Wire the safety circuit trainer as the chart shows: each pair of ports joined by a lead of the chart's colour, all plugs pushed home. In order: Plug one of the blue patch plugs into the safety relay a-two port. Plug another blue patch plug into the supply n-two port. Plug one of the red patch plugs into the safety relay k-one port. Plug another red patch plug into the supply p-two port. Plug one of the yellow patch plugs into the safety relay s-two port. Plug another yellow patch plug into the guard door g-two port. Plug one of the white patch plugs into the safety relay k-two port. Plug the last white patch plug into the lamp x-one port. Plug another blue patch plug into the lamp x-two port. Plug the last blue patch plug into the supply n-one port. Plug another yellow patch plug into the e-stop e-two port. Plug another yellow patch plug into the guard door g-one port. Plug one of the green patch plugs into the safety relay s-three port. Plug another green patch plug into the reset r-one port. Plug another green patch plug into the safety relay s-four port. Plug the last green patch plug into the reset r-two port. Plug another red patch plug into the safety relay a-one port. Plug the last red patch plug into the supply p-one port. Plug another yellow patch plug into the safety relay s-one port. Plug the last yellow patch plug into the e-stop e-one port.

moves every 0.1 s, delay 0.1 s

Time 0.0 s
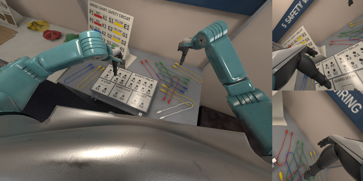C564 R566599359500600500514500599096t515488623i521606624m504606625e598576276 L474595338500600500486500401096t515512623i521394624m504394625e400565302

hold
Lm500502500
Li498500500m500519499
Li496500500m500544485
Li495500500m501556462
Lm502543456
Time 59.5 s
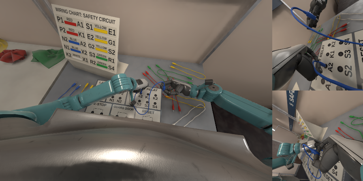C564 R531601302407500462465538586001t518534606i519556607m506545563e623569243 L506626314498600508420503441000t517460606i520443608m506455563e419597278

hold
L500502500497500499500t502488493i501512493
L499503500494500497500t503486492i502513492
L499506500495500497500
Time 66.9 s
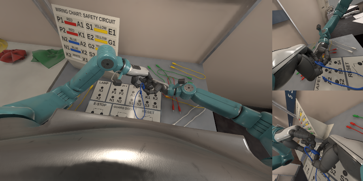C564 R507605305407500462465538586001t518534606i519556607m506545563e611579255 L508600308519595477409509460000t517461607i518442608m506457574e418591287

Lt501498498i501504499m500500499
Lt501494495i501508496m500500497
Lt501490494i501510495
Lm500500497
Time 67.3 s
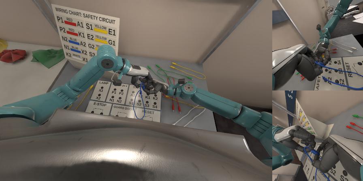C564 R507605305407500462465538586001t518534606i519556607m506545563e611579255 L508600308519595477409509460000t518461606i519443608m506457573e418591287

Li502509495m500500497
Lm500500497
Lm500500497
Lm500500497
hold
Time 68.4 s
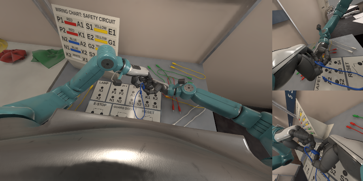C564 R507605305407500462465538586002t518534606i519557608m506545563e611579255 L508600308519595477409509460000t518461606i519443608m507456564e418591287

Rt500497499i500502499
Rt500497500i499503500
Rt500496500i499506500m500499504
Rt500498500i499505500m500498507
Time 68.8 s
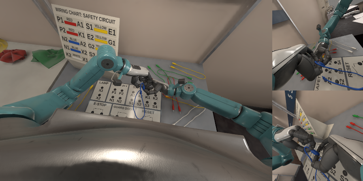C564 R507605305407500462465538586005t518531606i519559607m506545563e611579255 L508600308519595477409509460000t518461606i519443608m507456563e418591287

Rm500498508
Rt500501500m500500506
R502500501m500501504e501498501
R508500503m500501503e503497499
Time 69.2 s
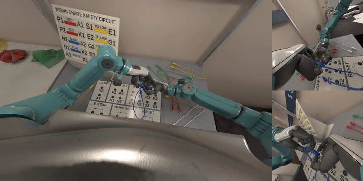C564 R507605305407500462465538586009t518529606i518564607m506543571e611579255 L508600308519595477409509460000t518461606i519443608m507456563e418591287

R516497506501500499500e506494498
R525493509502499498500e511488497
R532489512505497495500 L497501500501502500500
R536488513508495490500 L492503499502505501500
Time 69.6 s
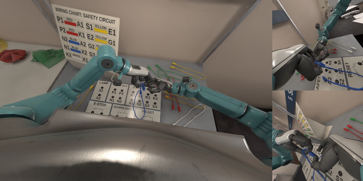C564 R511604307407501462465537586009t518530606i518565607m506544574e614576254 L508600308519595477409509460000t518461606i519443608m507456563e418591287

R538488513510494487500 L486506499503509502500
R540488513511494486500 L481507498505513503500
R540489513511494486500 L478508498506515503500
R540490512511494486500 L478509497506515503500
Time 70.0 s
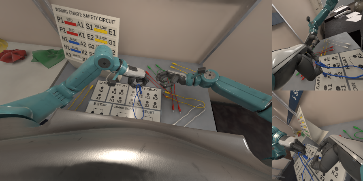C564 R529600313413523457465531588009t518530606i518565607m506544574e621566255 L502603308514597480404508472000t518461606i519443608m507456563e413589287

R540490512511495486500 L478510497506515502500
R540489512511495486500 L478511497506515502500
R539490511511495486500e508479498 L478511497507515502500
R540490511511496486500 L478512497507515501500
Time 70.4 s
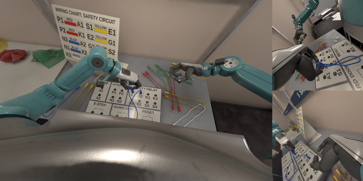C564 R547596318423547456463524590009t518530606i518565607m506544574e625557254 L492607307507599487400506495000t518461606i519443608m507456563e405586285

R540490511511496485500 L478512497506515501500
R540491512512497485500 L479513498506515501500
R540491512511497485500 L480514498507516500500
R540491511511497485500 L480515498507516500500
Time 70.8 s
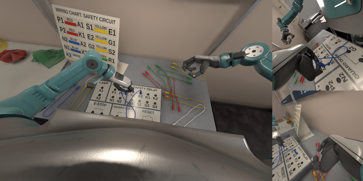C564 R565593323438569463463516591009t518530606i518565607m506544574e628550252 L483612306504600496402504518000t518461606i519443608m507456563e398583282

R540490511511497485500 L482515497506514500500
R539491511511498486500 L486514498505511499500
R540491511511499486500 L491513499503508499500
R540491511512499485500 L495512499
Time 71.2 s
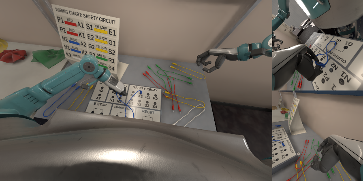C564 R581590328454584471462511592009t518530606i518565607m506544574e630545250 L476618305504600503407503536000t518461606i519443608m507456563e393581279

R540491510512499484500 L497509500
R540491510511499485500 L499504500
R535492510509499488500 L500501500
R526495507505500493500
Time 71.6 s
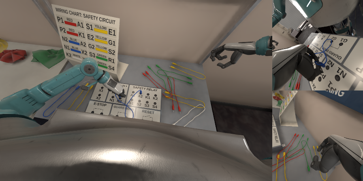C564 R601586333477597489462502592009t518530606i518565607m506544574e631542247 L474622305505600505409503541000t518461606i519443608m507456563e392581278

R516497504503500496500
R508499502
R503500501500500500500
hold
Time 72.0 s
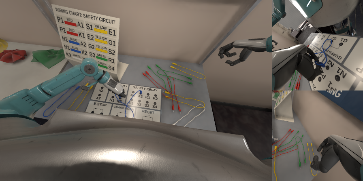C564 R609585336484599494462500592009t518530606i518565607m506544574e631542246 L474622305505600505409503541000t518461606i519443608m507456563e392581278

hold
L499502501499500499500
L497504501498500498500
L497506501
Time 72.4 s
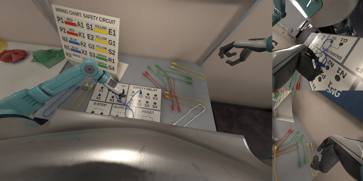C564 R609585336484598494462500592009t518530606i518565607m506544574e631542246 L474623305505600504409503541000t518461606i519443608m507456563e392581278

L499506500
L500505500
L500504500
hold
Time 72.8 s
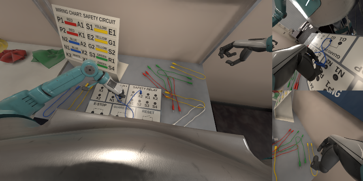C564 R609585336484598493462500592009t518530606i518565607m506544574e631542247 L473625306507600503409505541000t518461606i519443608m507456563e391582277

L500502500
hold
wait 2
L500502500
L500503500
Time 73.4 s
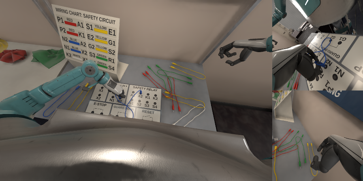C564 R609585336484598493462500592009t518530606i518565607m506544574e631542247 L473626306507600503409505541000t518461606i519443608m507456563e392582277

L500504500
hold
hold
hold
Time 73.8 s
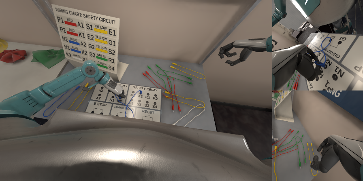C564 R609585336484598494462500592009t518530606i518565607m506544574e631542247 L473626306507600503409505541000t518461606i519443608m507456563e392582277

L499503500499500501500t502487493i502512493
L499503500497500503500t502487492i502513492m500499500
L499506501497500504500
L499509501
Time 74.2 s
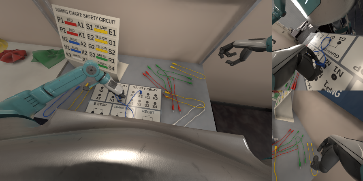C564 R609585336484598494462500592009t518530606i518565607m506544574e631542247 L473627306504600500409504541000t518461606i519443607m507455563e392582277

L499512500
L499514499
L499514499
L498513499
